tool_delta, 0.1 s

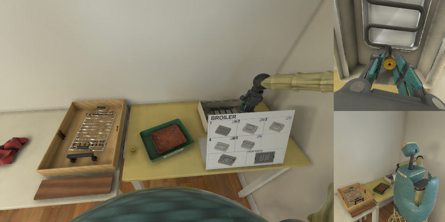R 512 692 644, 0 100 0, 11 0 99, 33. Base. Head -4 47. Camera 765, 0 73 68, 100 0 0

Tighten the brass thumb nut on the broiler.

R500499499500500447500 B500500500 E500501
